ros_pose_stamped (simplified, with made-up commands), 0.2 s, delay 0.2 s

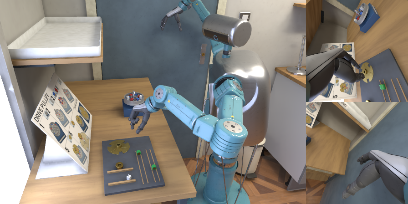R 418 -366 383, 0 0 -100, 100 0 0, 96, tips 15 -12 123, 21 106 124, 4 106 125. L 449 364 110, 24 31 -92, -79 61 -1, 10, tips 15 -29 124, 15 -65 125, 6 -44 74. Base. Camera 215 1153 694, 17 -86 -48, -98 -21 2
right_pose: {position: {x: 0.4175, y: -0.3656, z: 0.3832}, orientation: {x: -0.707, y: -0.707, z: 0.000, w: 0.000}}
right_gripper: {position: 0.0960}
right_thumb: {thumb_x: 0.0150, thumb_y: -0.0120, thumb_z: 0.1231}
right_index: {index_x: 0.0212, index_y: 0.1056, index_z: 0.1243}
right_middle: {middle_x: 0.0040, middle_y: 0.1063, middle_z: 0.1253}
left_pose: {position: {x: 0.4486, y: 0.3643, z: 0.1103}, orientation: {x: -0.435, y: 0.877, z: 0.087, w: 0.183}}
left_gripper: {position: 0.0100}
left_thumb: {thumb_x: 0.0154, thumb_y: -0.0291, thumb_z: 0.1245}
left_index: {index_x: 0.0150, index_y: -0.0646, index_z: 0.1252}
left_middle: {middle_x: 0.0063, middle_y: -0.0438, middle_z: 0.0737}
base: {forward: 0.0000, left: 0.0000, turn_left: 0.000}

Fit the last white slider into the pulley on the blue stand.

right_pose: {position: {x: 0.4175, y: -0.3655, z: 0.3832}, orientation: {x: -0.707, y: -0.707, z: 0.000, w: 0.000}}
left_pose: {position: {x: 0.4310, y: 0.4731, z: 0.0869}, orientation: {x: -0.592, y: 0.779, z: 0.125, w: 0.164}}
left_gripper: {position: 0.0102}
left_thumb: {thumb_x: 0.0156, thumb_y: -0.0292, thumb_z: 0.1245}
left_index: {index_x: 0.0147, index_y: -0.0642, index_z: 0.1250}
left_middle: {middle_x: 0.0061, middle_y: -0.0440, middle_z: 0.0738}
